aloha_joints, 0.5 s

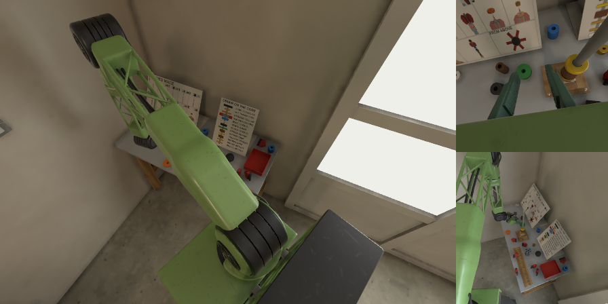R joints 3 67 116 -117 49 4, 797 -207 137, 27 -69 -67, -93 -37 1, 49. Torso joints 873. Base. Camera -7 143 1066, 43 -42 -80, -70 -71 0
[0.059, 1.169, 2.031, -2.048, 0.862, 0.062, 0.47, 0.873, 0.000, 0.000, 0.000]

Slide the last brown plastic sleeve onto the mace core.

[0.090, 1.238, 1.755, -1.906, 0.777, -0.194, 0.47, 0.873, 0.000, 0.000, 0.000]
